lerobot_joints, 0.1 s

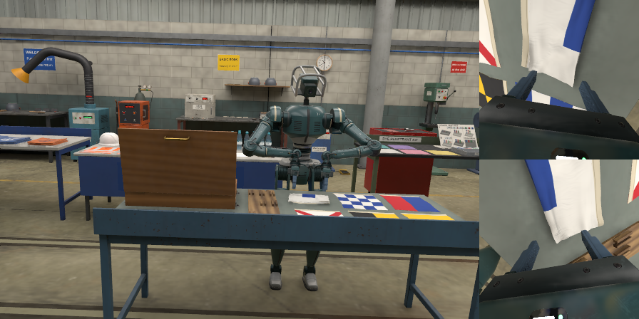R joints 52 33 -99 126 26 -92 16, 313 -92 51, 36 -4 -93, 92 -13 37, 83. L joints 57 38 -100 124 28 -79 -3, 346 96 52, 37 -6 -93, -92 13 -37, 84. Torso joints 483. Base. Camera 2496 -443 663, -98 0 -20, -1 100 3
{"right_j1.pos": 51.7, "right_j2.pos": 32.8, "right_j3.pos": -99.2, "right_j4.pos": 126.0, "right_j5.pos": 25.5, "right_j6.pos": -91.7, "right_j7.pos": 15.9, "right_grip.pos": 76, "left_j1.pos": 56.6, "left_j2.pos": 37.8, "left_j3.pos": -100.2, "left_j4.pos": 123.9, "left_j5.pos": 28.2, "left_j6.pos": -78.8, "left_j7.pos": -2.6, "left_grip.pos": 76, "t1.pos": 483.4, "forward.pos": 0.0, "left.pos": 0.0, "turn_left.pos": 0.0}

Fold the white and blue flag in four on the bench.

{"right_j1.pos": 50.5, "right_j2.pos": 31.3, "right_j3.pos": -95.4, "right_j4.pos": 125.0, "right_j5.pos": 29.9, "right_j6.pos": -94.6, "right_j7.pos": 20.7, "right_grip.pos": 76, "left_j1.pos": 60.8, "left_j2.pos": 38.6, "left_j3.pos": -99.4, "left_j4.pos": 120.4, "left_j5.pos": 37.1, "left_j6.pos": -72.3, "left_j7.pos": -14.1, "left_grip.pos": 76, "t1.pos": 483.6, "forward.pos": 0.1, "left.pos": 0.0, "turn_left.pos": 0.0}
